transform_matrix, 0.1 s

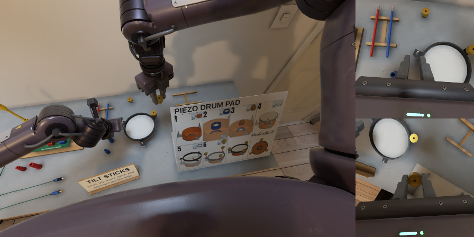R 459 10 1042, 0 -1 -100, 62 -79 1, 26. L 462 211 912, 62 0 -78, 2 -100 1, 20. Base. Camera 124 -9 1426, 53 -8 -85, -14 -99 0
right matrix: 0.788 0.615 0.003 0.459 0.615 -0.788 -0.006 0.010 -0.001 0.006 -1.000 1.042; gripper: 0.026
left matrix: 0.782 0.016 0.624 0.462 0.017 -1.000 0.004 0.211 0.624 0.008 -0.782 0.912; gripper: 0.020
base: 0.000 0.000 0.000

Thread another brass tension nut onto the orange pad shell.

right matrix: 0.789 0.615 0.003 0.459 0.615 -0.789 -0.007 0.010 -0.002 0.007 -1.000 1.042; gripper: 0.020
left matrix: 0.782 0.016 0.623 0.462 0.016 -1.000 0.005 0.211 0.623 0.007 -0.782 0.912
base: -0.009 0.049 -0.080
